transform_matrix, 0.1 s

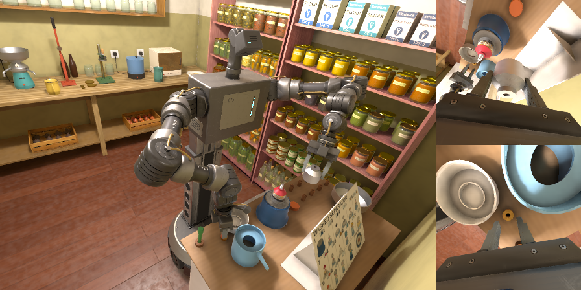R 426 -267 914, 4 9 -99, 90 -43 0, 35. L 519 80 1140, 17 -41 -90, 92 39 -1, 63. Base. Camera 817 -680 1685, -64 54 -55, 59 80 11
right matrix: 0.425 0.904 0.043 0.426 0.899 -0.427 0.092 -0.267 0.102 0.000 -0.995 0.914; gripper: 0.035
left matrix: -0.353 0.921 0.167 0.519 0.826 0.391 -0.406 0.080 -0.439 -0.005 -0.899 1.140; gripper: 0.063
base: 0.000 0.000 0.000

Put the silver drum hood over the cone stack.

right matrix: 0.425 0.904 0.044 0.425 0.900 -0.427 0.093 -0.267 0.103 0.000 -0.995 0.914
left matrix: -0.315 0.936 0.156 0.482 0.839 0.352 -0.414 0.037 -0.443 0.000 -0.897 1.125; gripper: 0.060
